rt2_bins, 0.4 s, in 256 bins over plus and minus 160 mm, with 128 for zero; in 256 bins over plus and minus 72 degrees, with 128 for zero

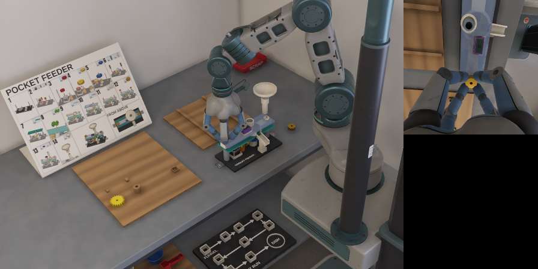R 439 143 107, 0 0 -100, -76 65 0, 20, tips 0 -19 157, 20 0 157, 0 20 157, -18 0 157. Base. Camera -590 934 1148, 65 -44 -62, -61 -79 -8

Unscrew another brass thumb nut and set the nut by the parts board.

0 128 128 128 128 128 211 245 128 118 133 142 128 135 128 141 135 115 128 135 128 128 128
